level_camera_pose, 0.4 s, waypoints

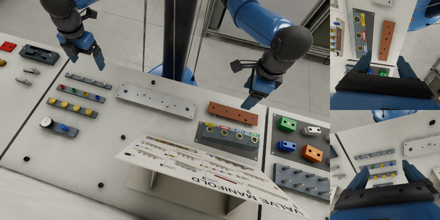R -252 529 443, 0 100 0, 95 0 -31, 94. L 287 524 314, 0 100 0, 31 0 95, 72. Base. Camera 1534, 3 90 44, 100 -3 0
R437632361500600500595500469094 L572631328500600500531500595072 B500500500

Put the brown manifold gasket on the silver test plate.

R437645361 L572645329
